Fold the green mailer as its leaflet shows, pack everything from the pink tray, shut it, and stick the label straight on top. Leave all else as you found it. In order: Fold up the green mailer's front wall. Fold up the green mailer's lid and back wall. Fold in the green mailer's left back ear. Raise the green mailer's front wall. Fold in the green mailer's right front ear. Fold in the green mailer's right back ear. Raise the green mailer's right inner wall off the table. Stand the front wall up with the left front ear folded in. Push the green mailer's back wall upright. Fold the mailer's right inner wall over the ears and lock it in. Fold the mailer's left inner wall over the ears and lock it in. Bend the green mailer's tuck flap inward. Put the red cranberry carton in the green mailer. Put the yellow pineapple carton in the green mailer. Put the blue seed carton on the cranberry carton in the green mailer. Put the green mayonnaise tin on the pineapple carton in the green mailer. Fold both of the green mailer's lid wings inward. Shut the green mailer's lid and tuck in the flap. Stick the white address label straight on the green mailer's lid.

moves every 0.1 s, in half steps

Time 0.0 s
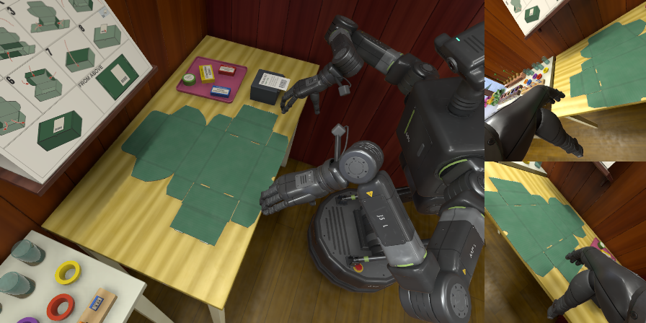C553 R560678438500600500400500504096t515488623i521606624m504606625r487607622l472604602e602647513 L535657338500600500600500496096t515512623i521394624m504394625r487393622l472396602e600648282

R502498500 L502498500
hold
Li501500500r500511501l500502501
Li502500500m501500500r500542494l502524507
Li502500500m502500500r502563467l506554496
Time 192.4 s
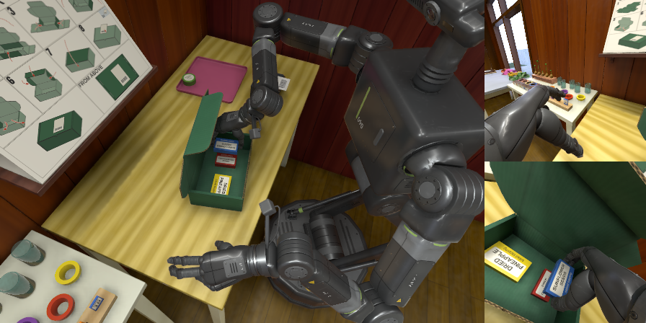C553 R496688405497600501401497514074t515503624i523592626m506591625r490543556l478542551e528624479 L482661306443572539579535551096t515512623i524394624m506394626r490460566l479461559e586687282

R500568502e499534492
R502550502e500522496
R502530500e500514496
R502512500
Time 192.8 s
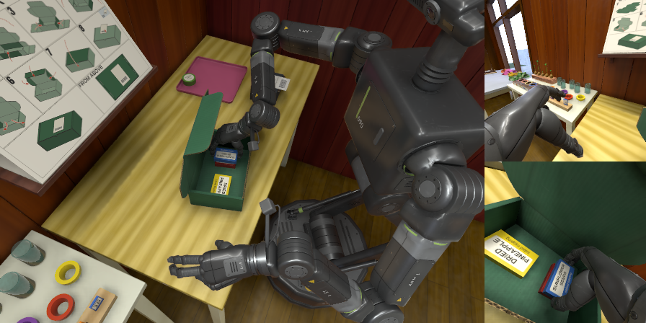C553 R495699405497600501401497514074t515503624i523592626m506591625r490543556l478542551e528630478 L482661307442572539579535551096t515512623i524394624m506394626r490460566l479461559e586687282

hold
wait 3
R502498502
hold
hold
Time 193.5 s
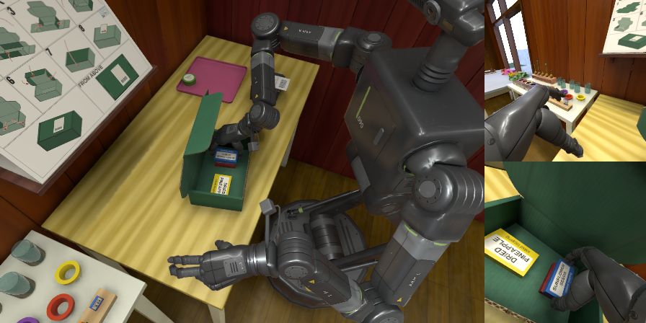C553 R496700406497600501401497514074t515503624i523592626m506591625r490543556l478542551e528630478 L482661307442572539579535551096t515512623i524394624m506394626r490460566l479461559e586687283

hold
Rt500506500i500498500m500497500
Rt499500500i500499500m500499500
Rt500499500i500501500m500501500
Rt500499500i500502500m500502500
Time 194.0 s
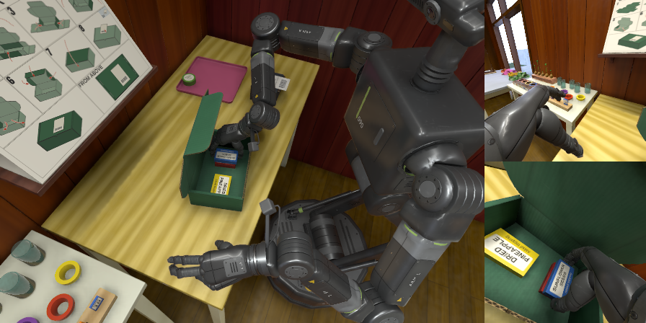C553 R496700406497600501401497514076t515501624i524592626m506592625r490543556l478542551e528630478 L482661307442572539579535551096t515512623i524394624m506394626r490460566l479461559e586687283

Rt500499500i500503500m500503500
Rt500498500i500503500m500503500
Rt500493500i500504501m500507500r500500503l500499503
Ri500505500r500499504
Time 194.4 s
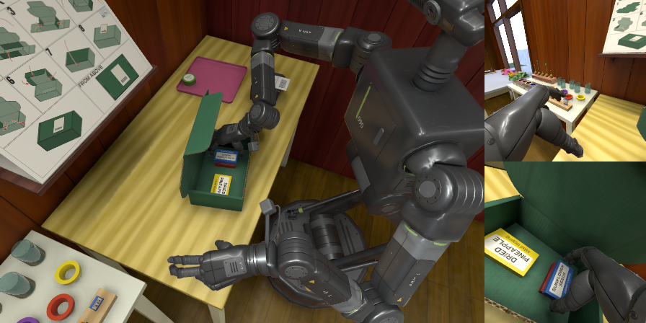C553 R496700406497600501401497514088t514495624i524598626m507599625r490543558l478541552e528630478 L482661307442572539579535551096t515512623i524394624m506394626r490460566l479461559e586687283

Rr500498507l501498506
hold
R502486502r500500503l500500503
R502462502r500500502l500500502
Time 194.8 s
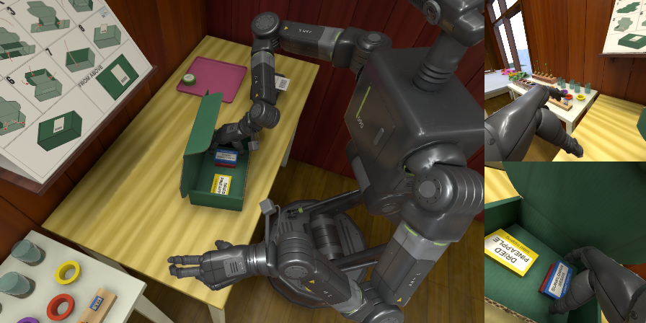C553 R496698406497600501401497514092t514493624i524600626m507601625r490541564l478540557e528630478 L482661307443572539579535551096t515512623i524394624m506394626r490460566l479461559e586687282

R504432500r500500502l500500502
R506408500e500448506
R510408521500508502500r500499501
R516432555498520502500
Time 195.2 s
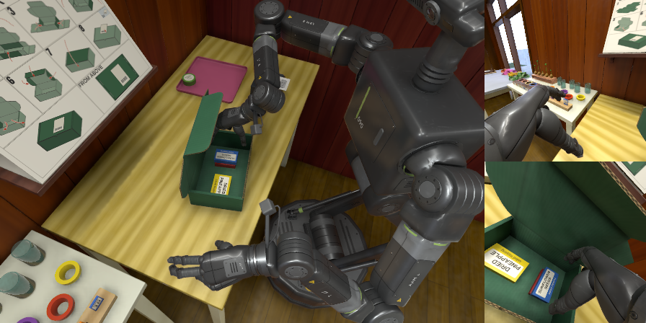C553 R496683407496600501401496516092t515493624i524600626m507601625r490541565l478539559e529621481 L482661307443572539579535551096t515512623i524394624m506394626r490460566l479461559e586687282

R521462586496530504500
R522482602496536506500
R522492608496538506500e565498565
R518496608496538504500e569496562
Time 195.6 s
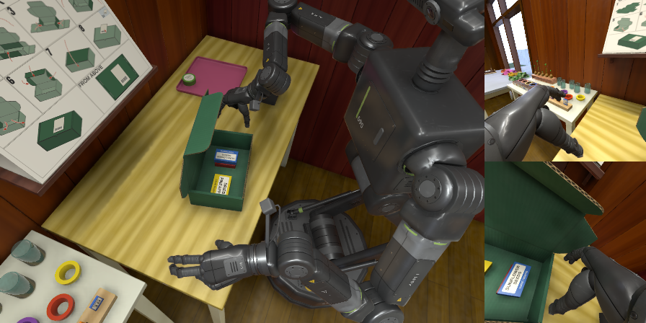C553 R500678426492600499408494539092t515493624i524600626m507601625r490540566l478539559e540620494 L482661307442572539579535551096t515512623i524394624m506394626r490460566l479461559e586687282

R508498605496538504500e570496556
R492502600498538506500
R470504596498538506500
R453508591498538506500
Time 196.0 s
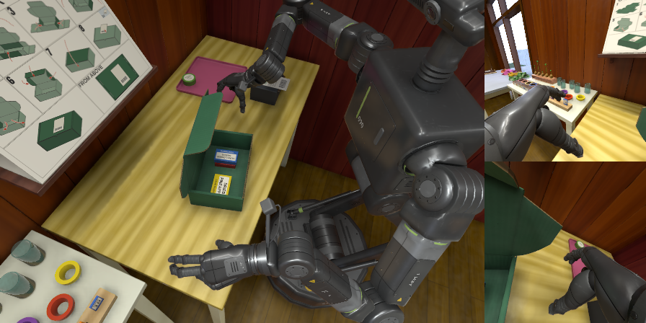C553 R499678447488599498422492562092t515493624i524600626m507601625r490540566l478539559e554620504 L482660307442572539579535551096t515512623i524394624m506394626r490460566l479461559e586687282

R441512588496538506500
R439512587496538506500
R439510587496538506500e502498500
R439510585498538506500
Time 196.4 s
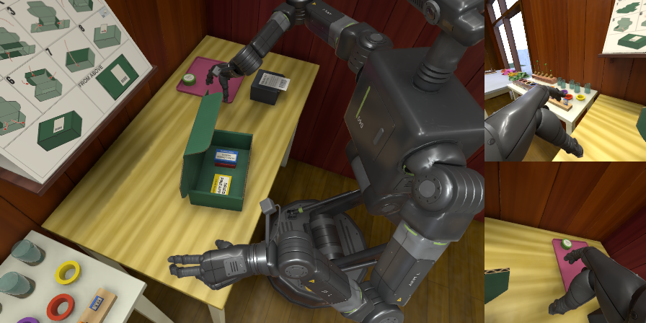C553 R484681468484599499445492583092t515493624i524600626m507601625r490540566l478539559e557621506 L482661307442572539579535551096t515512623i524394624m506394626r490460566l479461559e586687282

R437510585498538506500
R439512587498540506500
R439510587496538506500
R441510586496538506500
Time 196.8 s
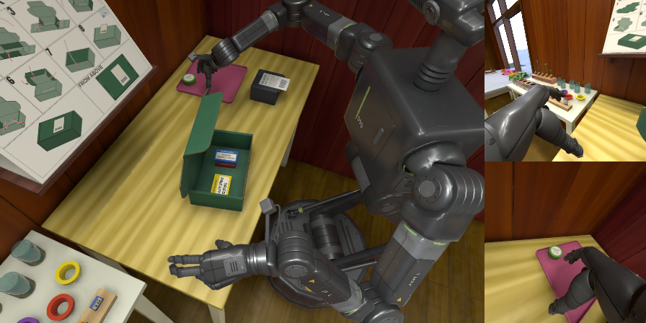C553 R471684486481598501470494595092t515493624i524600626m507601625r490540566l478539559e554622504 L482661307442572539579535551096t515512623i524394624m506394626r490460566l479461559e586687282

R441510586498538506500e466504477
R439510583497538508500e458504471
R437508583497538508500e455508464
R439510585498538506500e447514456
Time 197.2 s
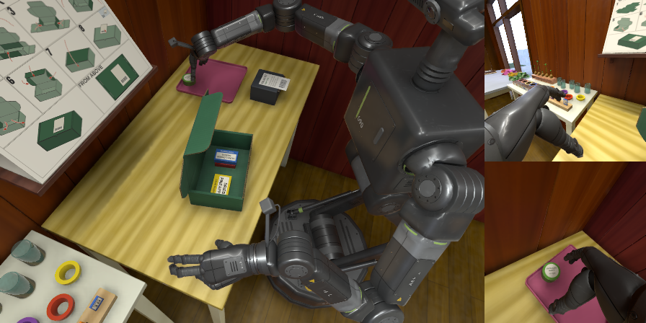C553 R458687505477597504498496600092t515493624i524600626m507601625r490540566l478539559e546623499 L482661307442572539579535551096t515512623i524394624m506394626r490460566l479461559e586687283

R453506566498530506500
R477502532
R495498508502504502500
hold
